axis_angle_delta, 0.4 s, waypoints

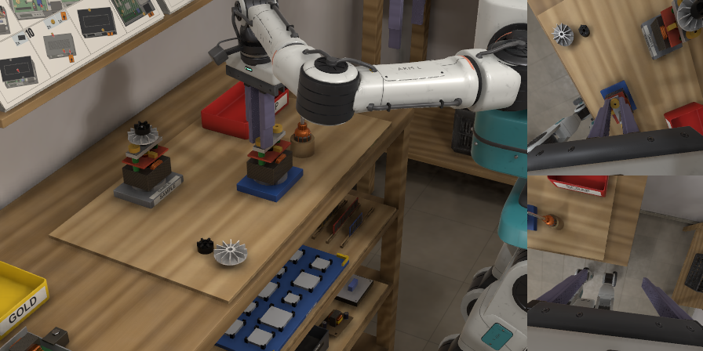R 355 -153 205, 0 0 -100, 0 -100 0, 128. L 487 263 126, 0 0 -100, 95 -32 0, 20. Base. Camera -198 1517 955, 40 -74 -54, -89 -46 -3

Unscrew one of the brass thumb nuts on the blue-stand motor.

right position: 0.0 0.0 0.0
left position: 0.0 0.0 -0.1; rotation: 0.00 0.00 1.00 34.0; gripper: 3.5
base: 0.0 0.0 0.0
